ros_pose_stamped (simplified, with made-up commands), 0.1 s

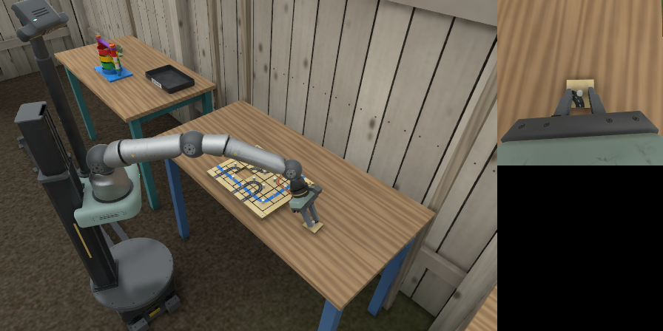R 763 -395 810, 29 -40 -87, -82 -57 -1, 30. Base. Camera 295 -1167 1809, 21 74 -64, 96 -28 0
pose: {position: {x: 0.7625, y: -0.3948, z: 0.8102}, orientation: {x: 0.857, y: -0.446, z: 0.230, w: 0.116}}
gripper: {position: 0.0304}
base: {forward: 0.0000, left: 0.0000, turn_left: 0.000}

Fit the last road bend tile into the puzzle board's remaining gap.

pose: {position: {x: 0.7624, y: -0.3949, z: 0.8101}, orientation: {x: 0.857, y: -0.446, z: 0.230, w: 0.116}}
gripper: {position: 0.0004}
base: {forward: -0.0001, left: 0.0002, turn_left: 0.000}
